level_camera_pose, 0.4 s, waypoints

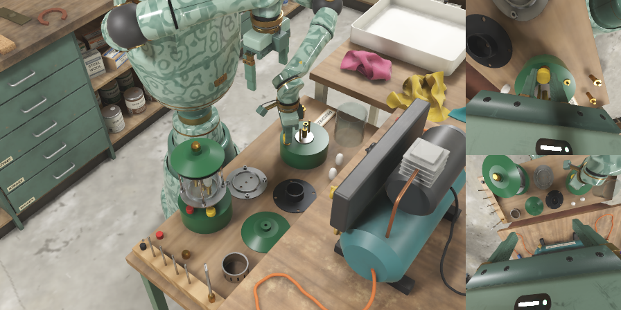R 36 704 944, 0 100 0, 64 0 77, 110. L 102 1103 1139, 0 100 -1, -10 1 100, 26. Base. Camera 1209, -5 72 69, 100 6 0
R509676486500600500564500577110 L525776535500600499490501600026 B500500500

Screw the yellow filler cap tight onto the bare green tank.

L525778535500600499490501600016
